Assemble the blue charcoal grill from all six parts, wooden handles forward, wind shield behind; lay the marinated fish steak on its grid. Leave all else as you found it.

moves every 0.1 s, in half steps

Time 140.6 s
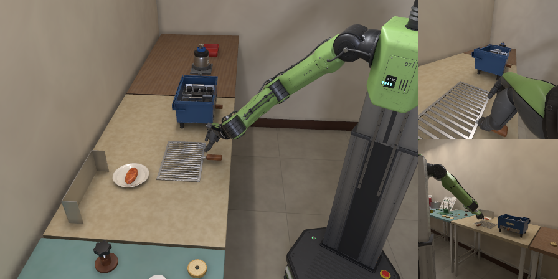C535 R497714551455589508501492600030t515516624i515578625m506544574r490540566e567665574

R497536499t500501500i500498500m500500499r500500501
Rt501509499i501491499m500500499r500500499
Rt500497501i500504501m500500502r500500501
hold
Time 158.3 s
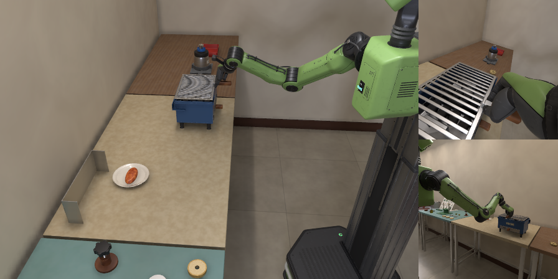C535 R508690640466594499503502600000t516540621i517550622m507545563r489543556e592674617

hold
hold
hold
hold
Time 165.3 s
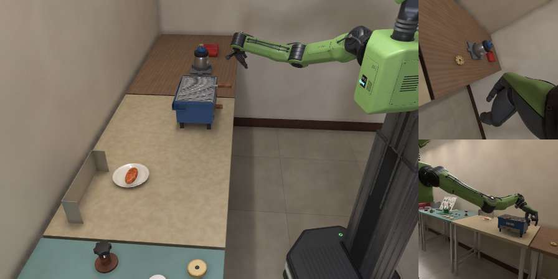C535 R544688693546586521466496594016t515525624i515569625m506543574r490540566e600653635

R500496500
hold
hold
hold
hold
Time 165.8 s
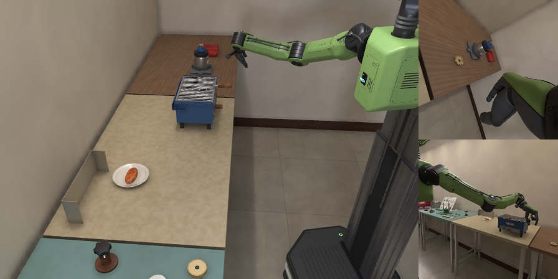C535 R544688693546586520466496594016t515525624i515569625m506543574r490540566e600652634

B504500503
B513500509
B524500517
B534501525
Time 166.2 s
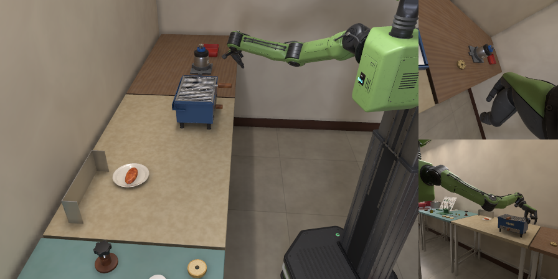C535 R537687690545587521464496593016t515525624i515569625m506543574r490540566e593652632

R491502495 B543501532
R494500496500498500500 B552502537
R498498496 B559502541
B564503546
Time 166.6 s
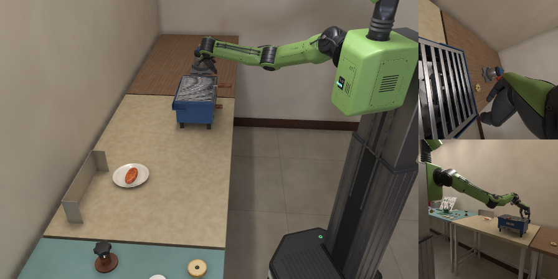C535 R499687671542587526454496589016t515525624i515569625m506543574r490540566e562652620

R498500496 B567503548
B570503549
R501500497500500500500 B570503548
B568503548
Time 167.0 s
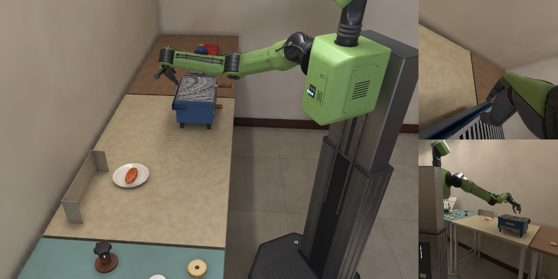C535 R451688640539586532442496581016t515525624i515569625m506543574r490540566e521652599

B563503546
B558503541
B552502536
B544501529
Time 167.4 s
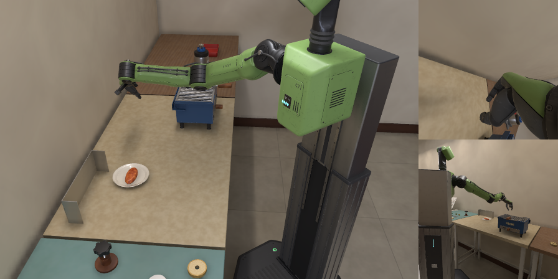C535 R414688607534586537432496573016t515525624i515569625m506543574r490540566e489652576

B534501523
R504496505 B523501517
R505496506 B513501509
B504500506
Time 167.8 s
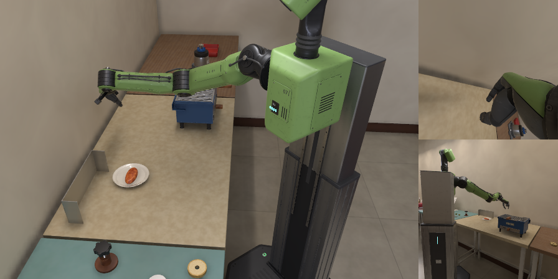C535 R400688593533586539428496570016t515525624i515569625m506543574r490540566e476652565

B498500513
B495500527
R500500496 B494500542
R498500492 B493500555
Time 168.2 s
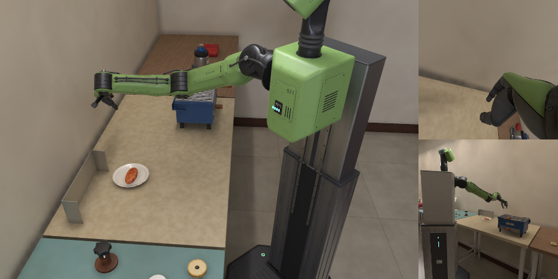C535 R396688582530586541424496565016t515525624i515569625m506543574r490540566e473652559

B492500565
R501498497 B491500572
B490500576
R502498499 B490500578
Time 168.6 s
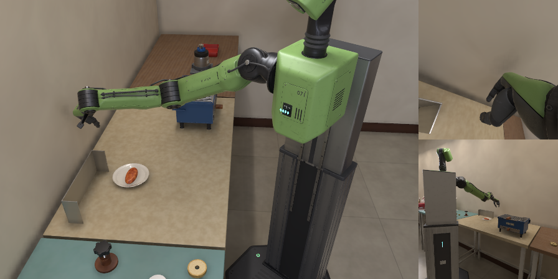C535 R385688546521586546412496548016t515525624i515569625m506543574r490540566e466652539

B490500578
R501500497 B491500574
B491500567
R500500500 B493500558
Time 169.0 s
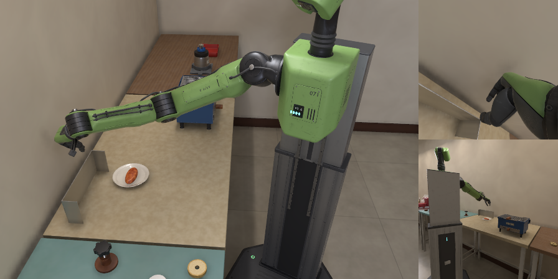C535 R382688506511586549404496528016t515525624i515569625m506543574r490540566e462652517

R499500503 B494500546
R499500503 B496500532
B497500517
R499500503
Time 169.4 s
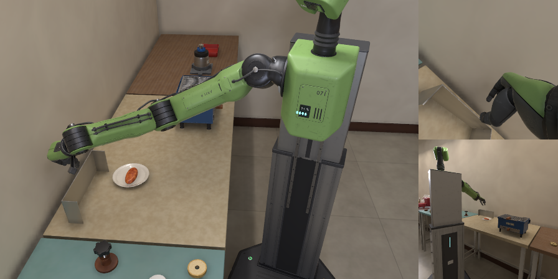C535 R384688487506586550402496518016t515525624i515569625m506543574r490540566e462652506

hold
R499498503500500500500
hold
hold
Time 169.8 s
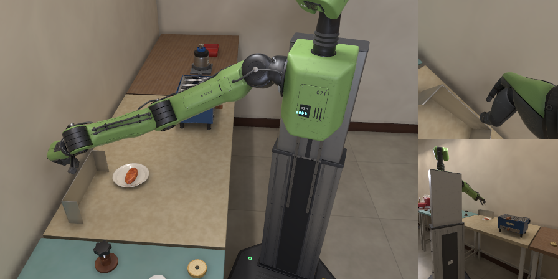C535 R383687488506586550402496518016t515525624i515569625m506543574r490540566e462652506

hold
R496514511504498498500
R492530524507494497500
R490544534511494495500
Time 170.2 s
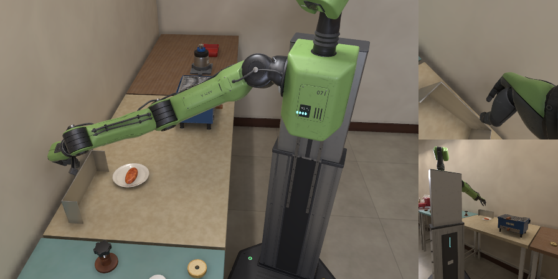C535 R383690490506585552401497517016t515525624i515569625m506543574r490540566e463652507

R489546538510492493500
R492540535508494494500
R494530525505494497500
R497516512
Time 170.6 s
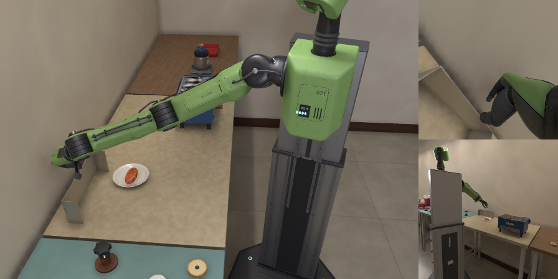C535 R381699498507581558401500512016t515525624i515569625m506543574r490540566e463654508

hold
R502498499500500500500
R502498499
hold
